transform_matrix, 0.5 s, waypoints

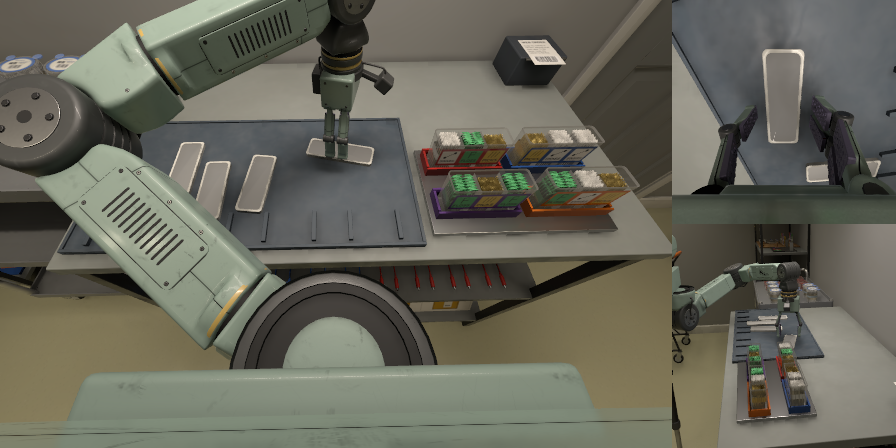R 649 -19 54, 0 0 -100, -97 24 0, 68. Base. Head -1 60. Camera 223 -1 433, 50 -1 -87, -2 -100 0
matrix: -0.236 -0.972 0.000 0.649 -0.972 0.236 -0.004 -0.019 0.004 -0.001 -1.000 0.054; gripper: 0.068
base: 0.000 0.000 0.000
head: -0.019 1.046

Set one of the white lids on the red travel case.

matrix: -0.235 -0.972 0.001 0.650 -0.972 0.235 0.005 -0.018 -0.005 0.001 -1.000 0.025
